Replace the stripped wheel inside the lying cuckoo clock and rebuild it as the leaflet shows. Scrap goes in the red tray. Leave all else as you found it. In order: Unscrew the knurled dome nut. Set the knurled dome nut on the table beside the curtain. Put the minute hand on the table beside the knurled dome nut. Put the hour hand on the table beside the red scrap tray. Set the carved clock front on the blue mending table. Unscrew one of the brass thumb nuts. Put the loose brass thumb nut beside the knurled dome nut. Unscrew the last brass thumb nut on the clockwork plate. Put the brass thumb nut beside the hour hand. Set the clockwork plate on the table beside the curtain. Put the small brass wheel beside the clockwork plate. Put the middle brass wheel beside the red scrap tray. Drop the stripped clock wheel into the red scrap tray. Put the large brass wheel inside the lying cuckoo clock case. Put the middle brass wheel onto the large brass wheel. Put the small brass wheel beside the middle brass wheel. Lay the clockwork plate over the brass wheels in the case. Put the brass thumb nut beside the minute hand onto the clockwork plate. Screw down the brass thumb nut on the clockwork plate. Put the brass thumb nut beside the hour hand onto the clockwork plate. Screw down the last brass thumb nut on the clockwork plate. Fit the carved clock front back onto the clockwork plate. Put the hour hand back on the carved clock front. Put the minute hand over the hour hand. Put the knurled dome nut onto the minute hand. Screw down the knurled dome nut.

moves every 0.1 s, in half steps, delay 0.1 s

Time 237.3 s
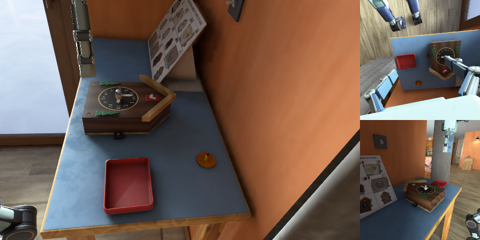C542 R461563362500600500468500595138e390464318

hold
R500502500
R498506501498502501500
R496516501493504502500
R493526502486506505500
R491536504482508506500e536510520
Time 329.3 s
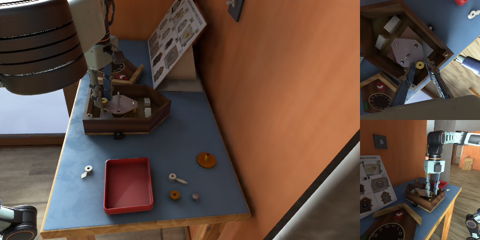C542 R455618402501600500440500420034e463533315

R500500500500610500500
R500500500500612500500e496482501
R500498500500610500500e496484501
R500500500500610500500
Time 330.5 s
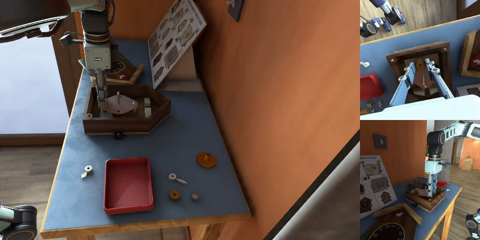C542 R455618402500600500501500600034e458519319

R500500500502610501500e488474505
R500500500500606500500
R499500502500588500500e489480510
R500500500500560500466
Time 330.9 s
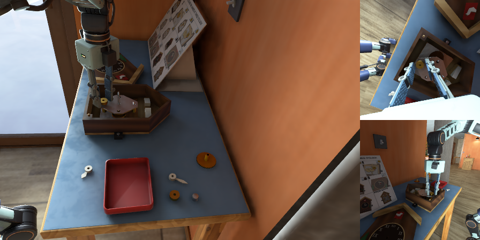C542 R455618402500600500570500572034e455514321

R502500499500510500500
R500500500500462500500e508512494
R500500500500424500500
R500500500500400500500e513526489
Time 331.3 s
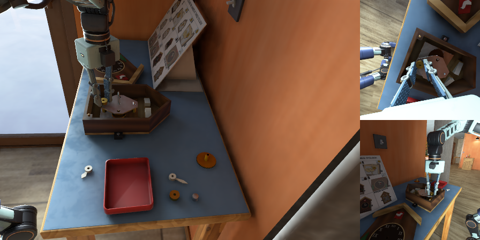C542 R455618402500600500554500584023e456515320

R500500500500392500500
R502500501499392502500e513530489
R502500501499390502500
R502500501499390502500e511528490
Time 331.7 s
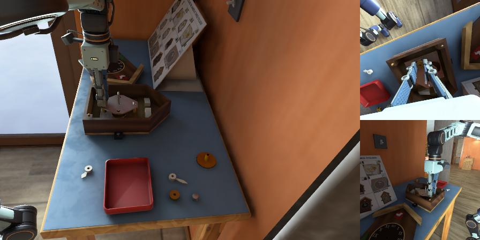C542 R455618402500600500475500597022e459521318

R500500500500388500500e511528490
R502500501500390500500
R501500502499390502500e508522492
R501500502499390502500e510530494
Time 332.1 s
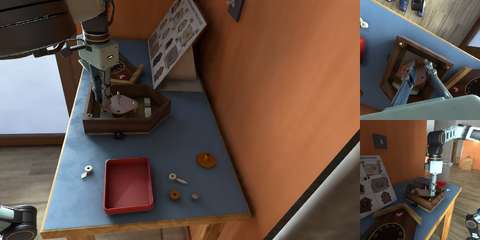C542 R455618402500600500411500546022e461527317

R499500502500390500500
R499500502502390501500e505520495
R499500502501390502500
R499500502499390502500e505522495
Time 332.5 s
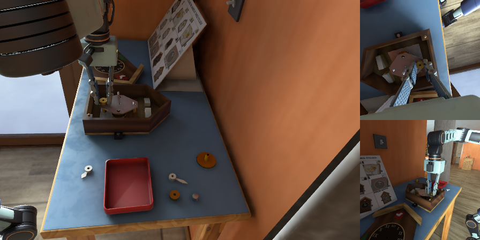C542 R456618402500600500406500465022e462531316

R499500502499390502500
R499500502499390502500e505520497
R499500502499390502500
R499500502499388502500e504520499
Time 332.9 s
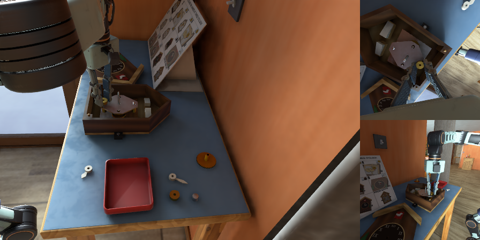C542 R456618402500600500463500407022e463535315

R499500502499390502500
R499500502499390502500e503516497
R500500500500388500500
R500500500500394500500e503516497
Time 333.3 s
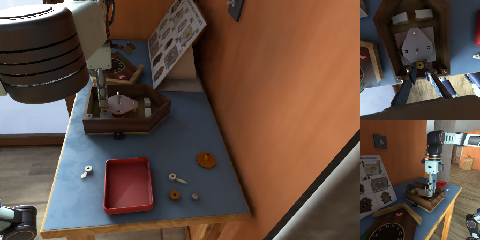C542 R456618402500600500544500410022e464538315

R500500500499414502500
R500500500499442502514
R500500500500490500512
R500500500500536500500e500502500
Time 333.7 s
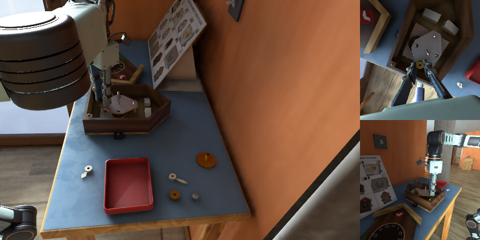C542 R456618402500600500576500435022e464539315

R500500500500574500500
R500500500500600500500e498488499
R500500500501608498500e498488499
R500500500501610498500
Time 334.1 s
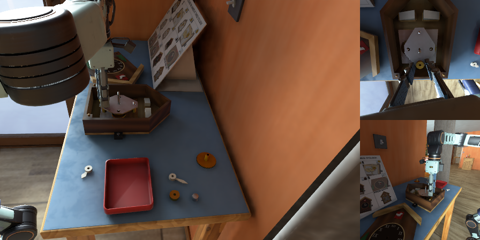C542 R456618402500600500519500402034e464537315

R498500499500610500500e498486501
R498498499500610500500e498488499
R500500500500610500500e498488501
R500500500500610500500
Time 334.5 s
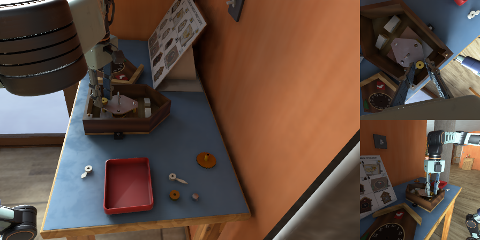C542 R455618402500600500440500420034e463534315

R500500500500610500500e496482501
R500500500501610498500e497488503
R500500500500610500500
R500500500500610500500e495480505
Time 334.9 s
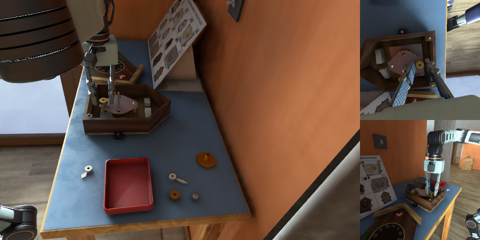C542 R455618402500600500400500491034e462530316

R500500500500610500500
R502500501500608500500e493478502
R500498500500610500500e495484505
R500500500501610498500
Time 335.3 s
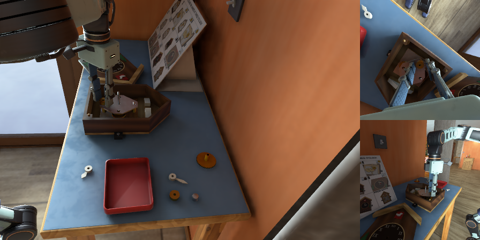C542 R456618402500600500427500568034e461526317

R500500500501610498500e492478506
R500500500500608500500
R500500500500610500500e490476506
R500498500500610500500
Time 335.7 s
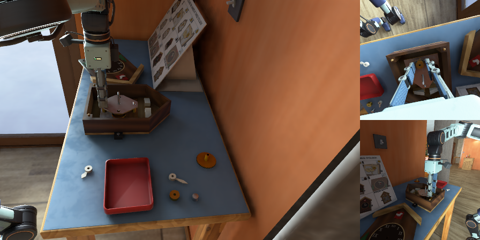C542 R456618402500600500501500600034e458520319

R500500500500610500500e488472507
R500500500501606498500e488474507
R500500500501586498500
R500498500500562500500
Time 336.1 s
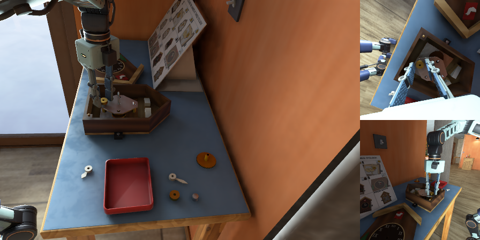C542 R456618402500600500569500572034e456514321

R500500500500534500500e498494501
hold
hold
R500500500500500500500
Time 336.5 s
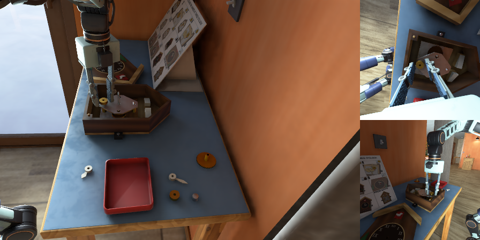C542 R455618402500600500580500561034e455514321

hold
R500500500500496500466
R500500500500476500500
R500500500500452500500
R500500500500424500500e511522489
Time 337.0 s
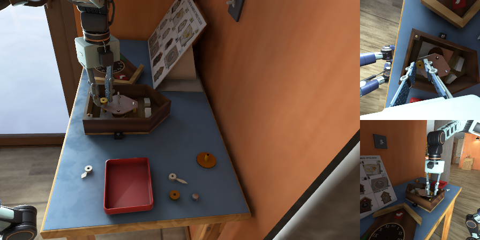C542 R455618402500600500567500574023e456514321

R500498500500402500500
R500498500499392502500e513528489
R500498500499388502500
R500498500499390502500e513530489
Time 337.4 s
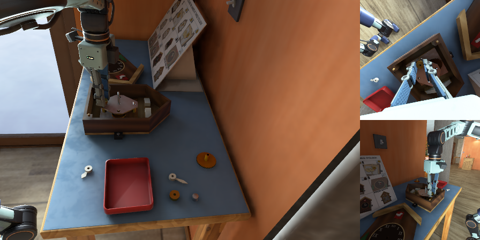C542 R455618402500600500495500600022e458520318

R500498500499390502500
R502498501499390502500e510528492
R500498500500390500500
R499498502500390500500e508524494
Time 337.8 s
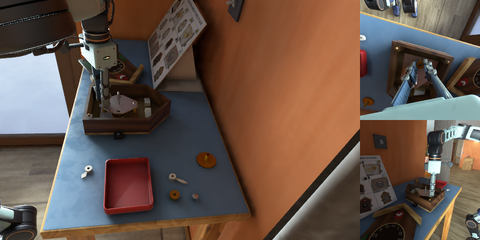C542 R455618402500600500423500563022e461526317

R499498502499390502500
R499498502499390502500e507524498
R499498502500390500500
R499498502501390502500e505520495
